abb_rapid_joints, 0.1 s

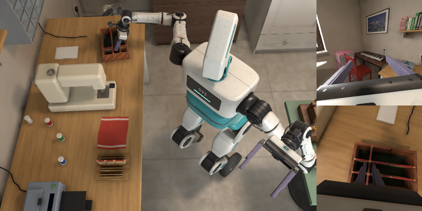R joints 107 141 -96 97 -99 73 -10, 119 -733 3, 32 -23 -92, -57 -82 0, 20. L joints -11 58 87 144 -96 82 30, 345 423 397, 100 1 -7, 2 -99 13, 128. Torso joints 257. Base. Camera 782 441 1463, -33 -39 -86, -72 69 -5
T_ROB_R: MoveAbsJ [107.1,140.6,-96.3,96.6,-98.9,73.1,-9.7], vmax, fine, tool0;
T_ROB_R: g_MoveTo 19.7;
T_ROB_L: MoveAbsJ [-11.1,58.2,87.1,143.9,-95.5,82.0,30.1], vmax, fine, tool0;
T_ROB_L: g_MoveTo 128.0;
Set_torso [257.5];
Set_base [0.0,0.0,0.0];

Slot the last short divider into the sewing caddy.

T_ROB_R: MoveAbsJ [104.3,139.6,-91.2,97.0,-96.1,76.7,-9.2], vmax, fine, tool0;
